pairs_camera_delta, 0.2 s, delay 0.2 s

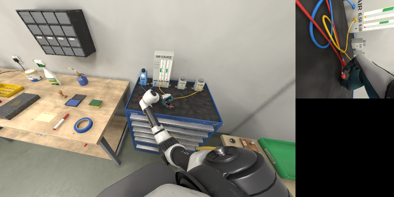R 171 55 749, 64 68 35, 39 -68 62, 9, tips 12 28 125, 15 61 125, 6 43 74, -10 40 66, -21 39 59. Base. Camera 574, 0 -72 -70

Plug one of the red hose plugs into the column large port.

position x=+1 y=+1 z=+1 rotation rx=+0.1 ry=+0.0 rz=-0.1 grip=-9 thumb thumb_x=+2 thumb_y=+9 thumb_z=+0 index index_x=+1 index_y=-8 index_z=+0 middle middle_x=+0 middle_y=+0 middle_z=-1 ring ring_x=+0 ring_y=+0 ring_z=-1 little little_x=+0 little_y=+0 little_z=-1 | base forward=+0 left=+0 turn_left=+0.0
